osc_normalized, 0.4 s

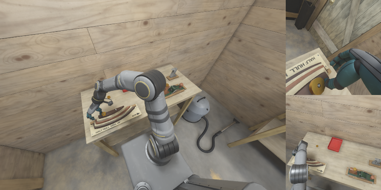R 392 263 995, 0 0 -100, -23 97 0, 34, tips 10 19 104, 18 65 106, 3 65 105. Base. Camera 8 128 1554, 57 -28 -77, -44 -90 0

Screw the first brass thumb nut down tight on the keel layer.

[0.006, -0.060, 0.007, 0.000, 0.000, 0.000, -0.40, 0.012, -0.027, 0.000, 0.000, 0.000, 0.000, 0.000, 0.000, 0.000, 0.000, 0.000, 0.000]
